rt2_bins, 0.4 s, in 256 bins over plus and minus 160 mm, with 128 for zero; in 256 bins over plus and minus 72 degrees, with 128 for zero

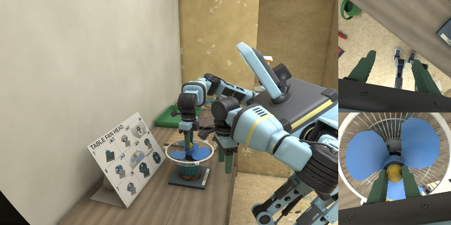R 545 -15 177, 1 0 -100, -56 -83 0, 26. L 465 252 222, -1 0 -100, 0 -100 0, 66. Base. Camera 710 975 692, -8 -94 -33, -99 10 -6

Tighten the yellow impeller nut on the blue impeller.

0 128 128 128 128 128 128 160 128 128 128 128 128 128 102 128 128 128
